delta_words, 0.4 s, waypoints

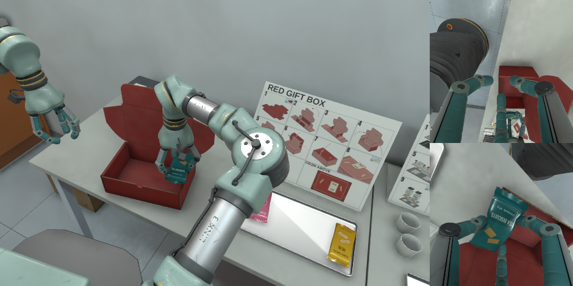R -74 612 575, 0 100 0, -97 0 25, 59, tips 0 -37 147, 31 19 147, -33 20 147. L -378 530 593, 20 98 -6, -31 12 95, 34, tips 0 25 147, 22 -12 147, -22 -13 147. Base. Camera 746, 4 67 74, 100 -6 0

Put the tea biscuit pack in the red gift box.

R left 115 down 15 away 40 cw 2 close 15t500504499i498499500m502498499 L ccw 1 open 1t500500500i500500500m500500500
